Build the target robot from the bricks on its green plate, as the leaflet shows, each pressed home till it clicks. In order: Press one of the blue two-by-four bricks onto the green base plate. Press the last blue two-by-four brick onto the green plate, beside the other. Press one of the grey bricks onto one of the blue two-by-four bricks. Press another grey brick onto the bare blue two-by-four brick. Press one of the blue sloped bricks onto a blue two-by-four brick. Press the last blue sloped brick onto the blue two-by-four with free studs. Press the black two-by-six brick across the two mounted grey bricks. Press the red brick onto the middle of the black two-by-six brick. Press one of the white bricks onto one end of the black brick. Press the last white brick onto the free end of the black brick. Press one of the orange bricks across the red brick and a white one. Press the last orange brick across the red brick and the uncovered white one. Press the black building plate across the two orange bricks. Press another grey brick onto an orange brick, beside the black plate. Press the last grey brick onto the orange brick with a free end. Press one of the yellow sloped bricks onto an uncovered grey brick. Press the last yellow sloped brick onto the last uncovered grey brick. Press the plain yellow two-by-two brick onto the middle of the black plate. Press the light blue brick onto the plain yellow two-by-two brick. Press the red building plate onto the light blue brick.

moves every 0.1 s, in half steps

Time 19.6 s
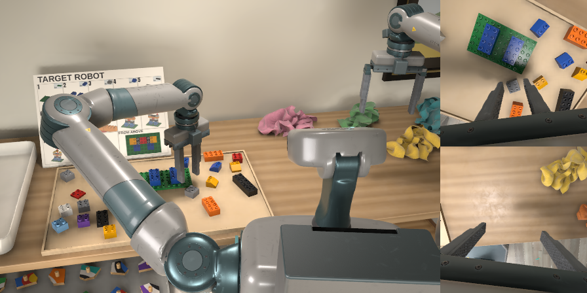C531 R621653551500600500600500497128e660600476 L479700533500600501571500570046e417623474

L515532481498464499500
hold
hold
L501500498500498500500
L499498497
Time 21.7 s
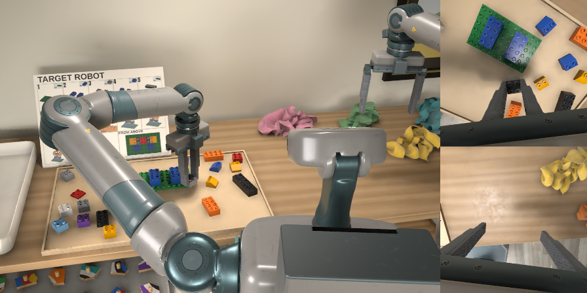C531 R621653551500600500600500497128e660600476 L479701532500600500569499573030e417623474

L444458582499574502500e514510522
L439474587499574502500e516518529
L445496579502570501500e514524528
L455520561502564501500e512528527
L472532538502544501500e506528520
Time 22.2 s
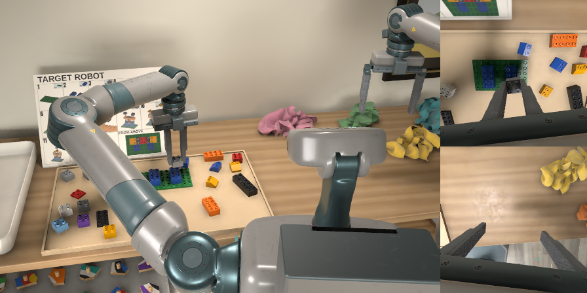C531 R621653551500600500600500497128e660600476 L468697548501600499595500531030e419627479

L486534518
L496522505
L500512500
L501502498502502501500
L501500498
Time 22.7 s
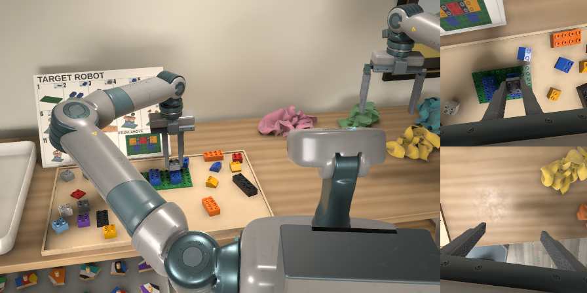C531 R621653551500600500600500497128e660600476 L466702551500600500598500521030e419630480

hold
L501498498500500500500
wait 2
L502502501
L501506503500498500500
L500510504
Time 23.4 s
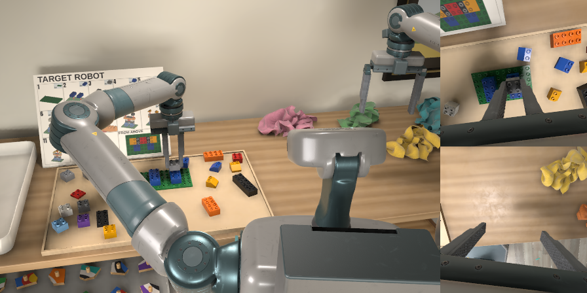C531 R621653551500600500600500497128e660600476 L466703551500600500598500520030e419630480

L498510504
L498508504
L501504503
L503502499
L503504497
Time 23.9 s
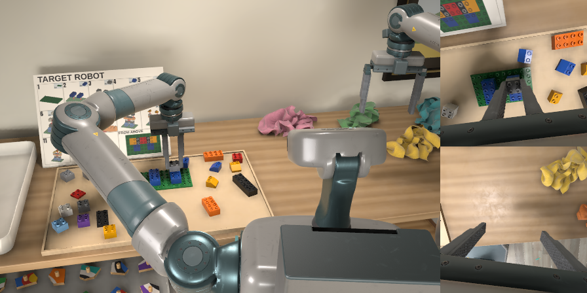C531 R621653551500600500600500497128e660600476 L466704552500600500598500521030e420631481

L502516496
L500526496
L500528496
hold
L500520496
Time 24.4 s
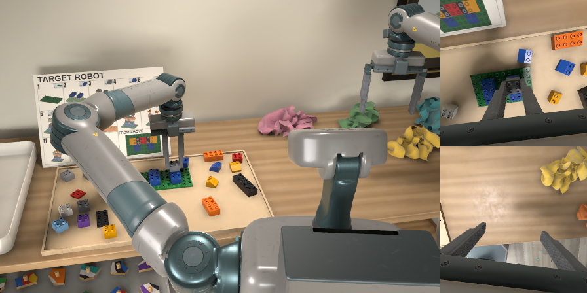C531 R621653551500600500600500497128e659600477 L466704552500600500598500521030e419631481

L500514496
L500512496
hold
hold
L502504496
L501500498
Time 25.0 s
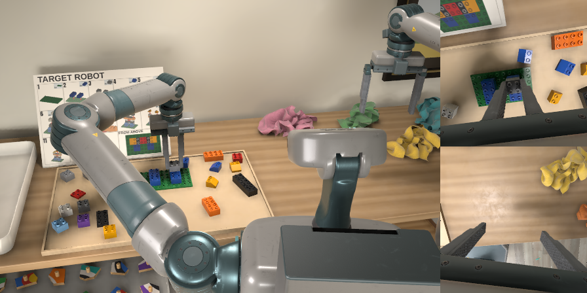C531 R621653551500600500600500497128e659600477 L466704552500600500598500521030e419631481

L502500496
L503500497
L502500495
L501500494
L498500495
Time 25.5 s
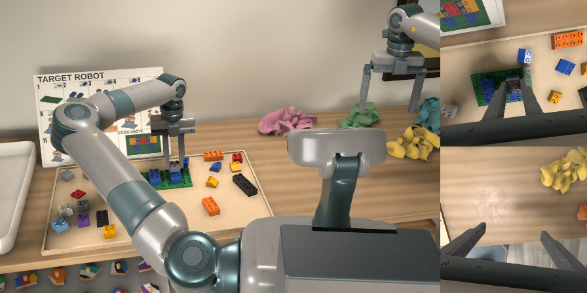C531 R621653551500600500600500497128e660600476 L466704552500600500598500521030e419631481

L496502498
L500514500
L502524501e505506509
L502526501
hold
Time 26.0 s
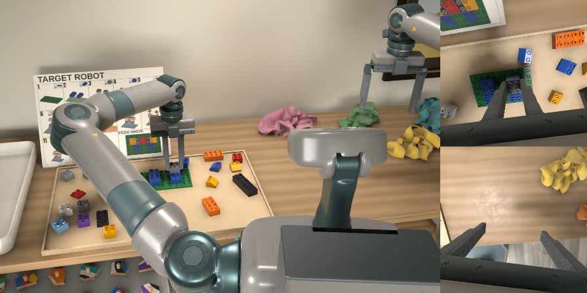C531 R621653551500600500600500497128e660600477 L466705552500600500598500521030e419631481

L500512500
L500504500
L500502500
hold
hold
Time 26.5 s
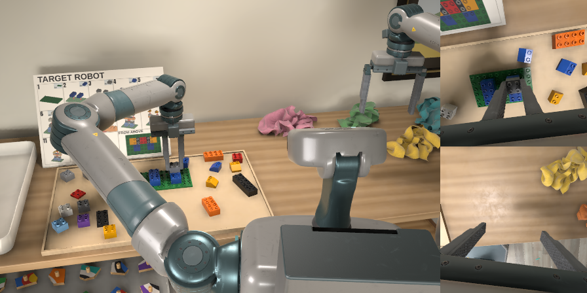C531 R621653551500600500600500497128e660600477 L466705552500600500598500521030e419631481

L500500500500500500516
L500494500
L500474500
L496450498502498501500
L469438497502490501500
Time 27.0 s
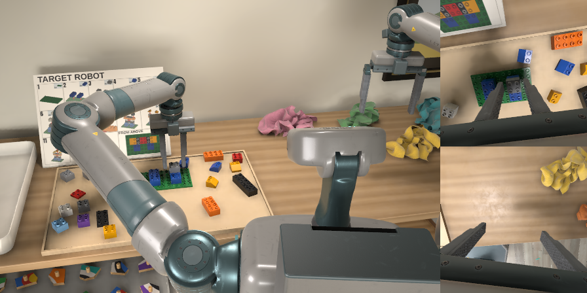C531 R621653551500600500600500497128e660600476 L466704552500600499598500521046e419630481

L434442495500478500500e484484473
L391462495500468500500e467496461
L361484493500464500500e458510457
L343504494500462500500e452524455
L335512492499460502500e457528459
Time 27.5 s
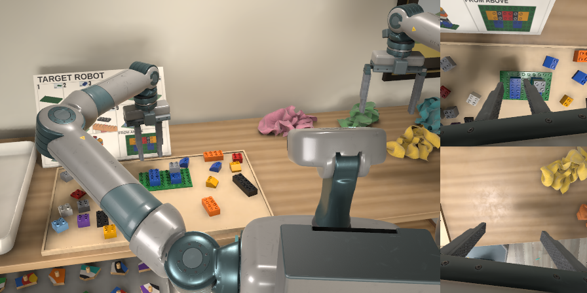C531 R621653551500600500600500497128e660600476 L448695552501600500593499538046e412630472

L335516492499460502500e462530463
L335516492501460503500e467528470
L335518492501460503500e473530477
L341520493501462503500e482526487
L372530493499466502500e490526498
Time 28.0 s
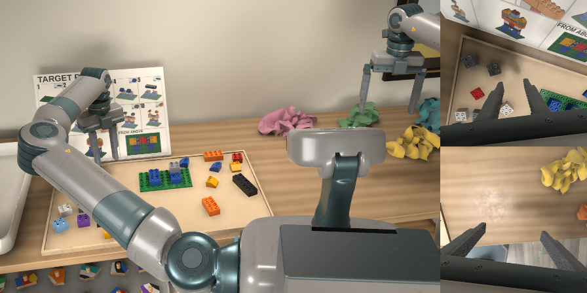C531 R621653551500600500600500497128e660600476 L411699550501600500577500564046e405636465

L410538495499472502500e495524502
L451532498
L478518499501492503500
hold
L501498498
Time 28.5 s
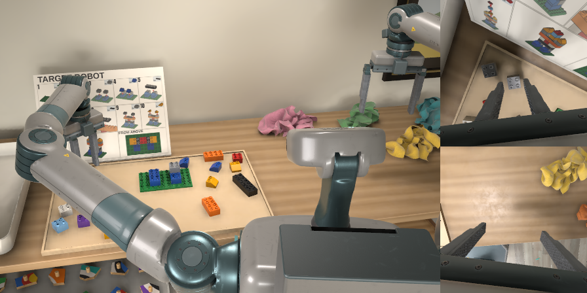C531 R621653551500600500600500497128e660600476 L399705550500600499568500573046e404639465

hold
hold
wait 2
L505496498
hold
hold
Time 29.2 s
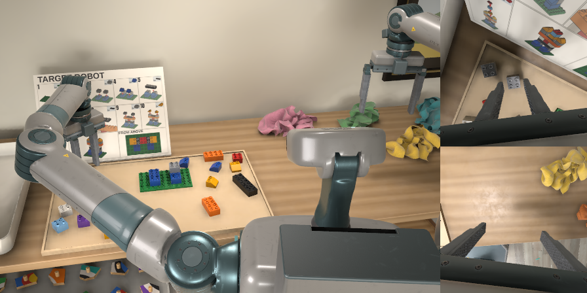C531 R621653551500600500600500497128e660600476 L399705550500600500568500573046e404639465

L503496499
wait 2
L501518498
L501536498500500500494
L501540498
L501528498500500500493
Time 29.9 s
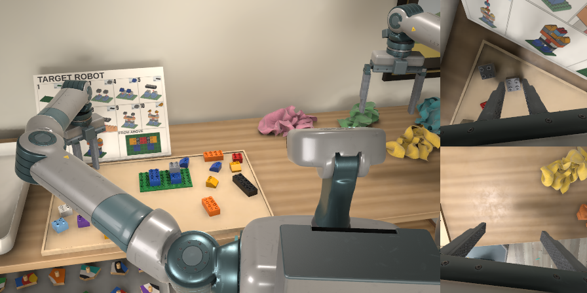C531 R621653551500600500600500497128e660600476 L399708550500600500568500573040e403641465

L501512498
L501502498502500501466
hold
L503496499
L503482497
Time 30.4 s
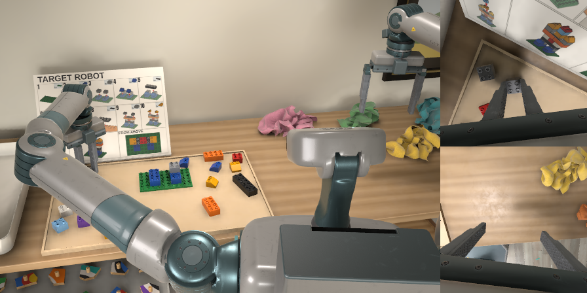C531 R621653551500600500600500497128e660600476 L399711550500600500568500573030e403642465

L508466497
L530448496500512500500
L561438496500524500500e513468506
L599444494500536500500e515464507
L626454493500542500500
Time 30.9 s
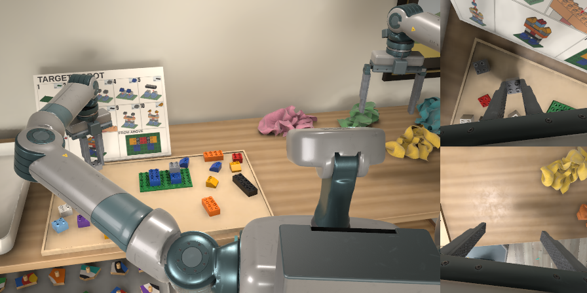C531 R621653551500600500600500497128e660600476 L407703550500600501576500566030e404637464

L643466489498546499500
L651472491498548499500
L654474490498548499500e532472532
L651478491498546499500e537472536
L634492490499544497500e533480534
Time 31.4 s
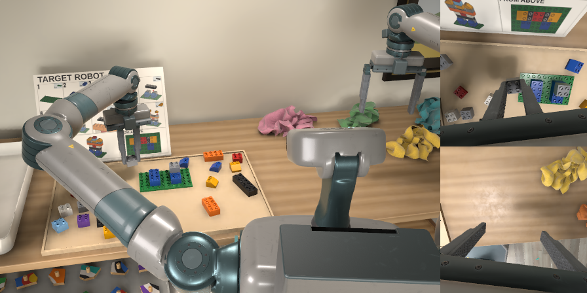C531 R621653551500600500600500497128e660600477 L433697549499600500591501540030e408632468

L609512492499538497500e527492532
L570528494499526497500e517506525
L537532497
L512524499
hold
